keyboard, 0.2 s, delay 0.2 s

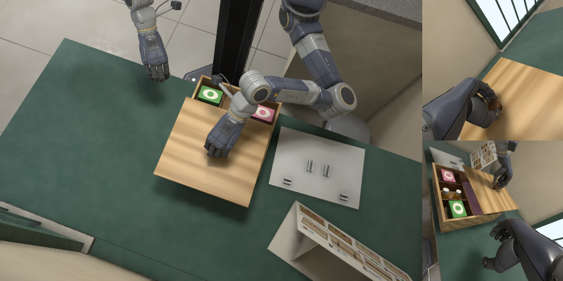R -102 949 614, 1 100 1, 34 0 -94, 49, tips 15 15 125, 21 79 126, 4 79 126, -12 79 122, -28 81 110. L 78 952 354, -1 100 -2, 62 2 78, 21, tips 15 -30 124, 22 -66 126, 3 -67 126, -13 -60 121, -27 -62 109. Base. Camera 1130, 6 93 36, 100 -7 0

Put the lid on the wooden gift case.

L> d12 f3 w24 x15
